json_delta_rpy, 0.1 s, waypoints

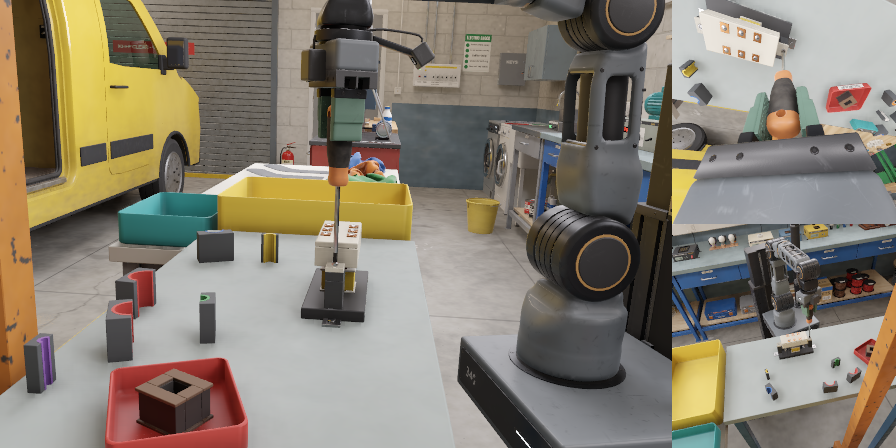R 403 -8 247, 1 1 -100, -20 98 1, 31. Base. Camera 535 723 298, -17 -96 -22, -98 17 4

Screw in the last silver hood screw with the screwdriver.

{"arm": {"position": {"x": -0.1, "y": -0.1, "z": 8.0}, "rotation": {"roll": 0.0, "pitch": 0.1, "yaw": 19.3}, "grip": 0.00}}
